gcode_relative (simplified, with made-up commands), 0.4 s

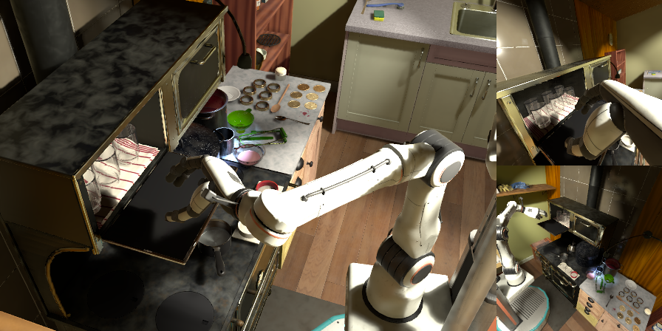R 612 146 1263, 77 -3 -63, 15 -96 23, 72, tips 22 20 176, 33 113 178, 9 113 178, -14 57 94, -30 56 85. Base. Camera 323 899 2056, 12 -74 -66, -99 -17 0

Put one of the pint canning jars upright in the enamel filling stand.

G91 G1 X41.2 Y-43.4 Z-14.9 A6.6 B-10.2 C-11.7 S72.4
